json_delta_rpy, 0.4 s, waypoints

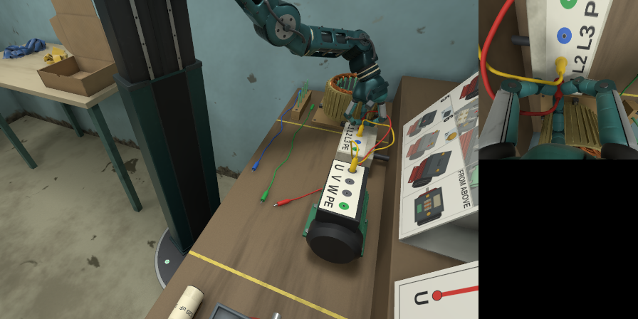R 316 442 859, 4 5 -100, -100 2 -3, 8, tips 0 -11 136, 11 7 136, -10 6 135. Base. Camera 627 -317 1355, -59 47 -65, 65 76 -5

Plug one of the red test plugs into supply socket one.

{"arm": {"position": {"x": -1.0, "y": -2.4, "z": -18.2}, "rotation": {"roll": -0.2, "pitch": 0.2, "yaw": 0.0}, "grip": 0.00, "thumb": {"thumb_x": 0.0, "thumb_y": 13.9, "thumb_z": -10.8}, "index": {"index_x": -20.0, "index_y": -12.0, "index_z": -17.9}, "middle": {"middle_x": 18.1, "middle_y": -10.0, "middle_z": -15.8}}}
